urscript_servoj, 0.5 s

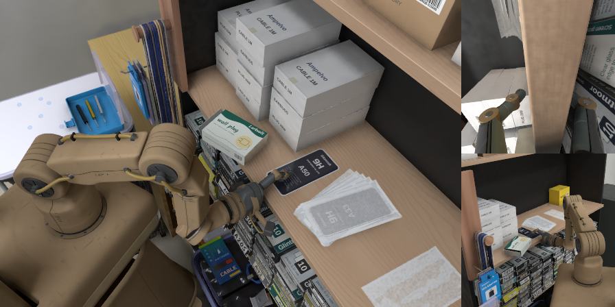R joints 69 63 118 107 100 -32, 349 -324 331, 89 -44 -14, -12 6 -99, 36, tips 0 -25 122, 10 25 123, -10 25 123. Torso joints 378. Camera -132 -469 1029, 54 32 -78, 51 -86 0
servoj([1.1997, 1.1068, 2.0645, 1.8619, 1.7509, -0.5625])
rq_move(168)
set_thumb([0.000, -0.025, 0.122])
set_index([0.010, 0.025, 0.123])
set_middle([-0.010, 0.025, 0.123])
set_torso([0.378])

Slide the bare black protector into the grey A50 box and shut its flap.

servoj([1.2022, 1.1539, 2.0356, 1.8535, 1.7696, -0.5837])
rq_move(169)
set_thumb([0.000, -0.026, 0.122])
